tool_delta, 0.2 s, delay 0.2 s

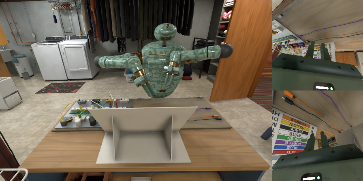R 79 356 688, 46 82 -34, 60 0 80, 21. L 214 357 841, -34 82 -46, 80 0 -60, 21. Base. Camera 537, -1 43 90, 100 3 0

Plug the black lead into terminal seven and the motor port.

R508490505502521492501 L504538507497519514501 B500500500
